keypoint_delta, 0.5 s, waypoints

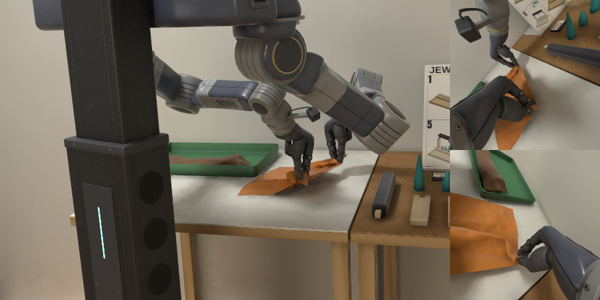R 271 447 1678, 0 100 1, -39 -1 92, 0, tips 14 36 125, 24 48 125, 8 50 126, -10 43 56, -22 42 51. L 162 440 1526, 1 100 2, -60 2 -80, 0, tips 15 -35 126, 24 -47 124, 8 -49 126, -10 -43 56, -22 -42 51. Base. Camera 1281, -2 24 97, 100 7 0

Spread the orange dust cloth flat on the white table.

R545523469500499500500499500t503522492i497491496m498491496r500500500l501499500 L546544469498499497497500498t502477492i498506497m497511494r500500500l501501501 B500500500
